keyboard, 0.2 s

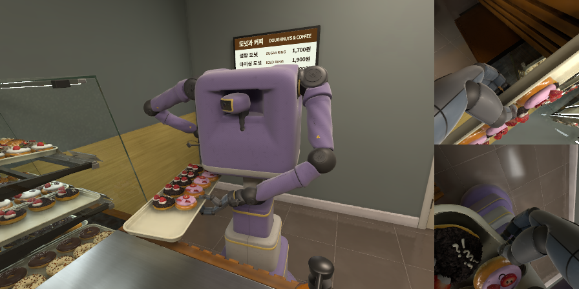R -77 493 1194, 13 55 -82, 35 75 56, 0, tips 17 36 104, 26 51 105, 7 51 105. L -96 488 838, -90 -38 21, 38 -92 -7, 19, tips 17 -28 104, 26 -62 105, 7 -62 105. Camera 1422, -2 29 96, 100 6 0

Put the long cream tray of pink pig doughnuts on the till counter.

R> a11 r2 s24 q1 L> a9 f1 s24 x15
